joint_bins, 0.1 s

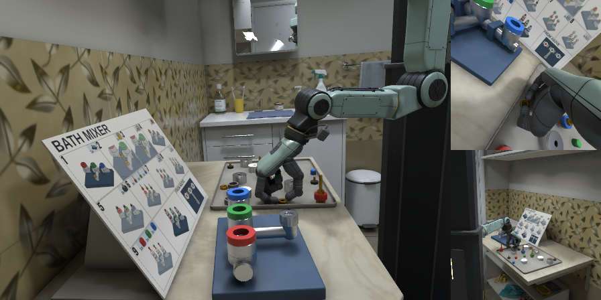R joints 33 -5 101 -9 -69 20, 435 -242 8, -10 12 -99, 61 -78 -16, 8, tips 22 37 129, 24 73 130, 8 53 78, -13 50 70. Torso joints 753. Base. Camera 1104 140 337, -75 -62 -23, -63 78 -7

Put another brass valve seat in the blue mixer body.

127 128 136 128 122 128 0 128 128 128 128 128 128 128 128 128 128 128 128 128 128 128 128
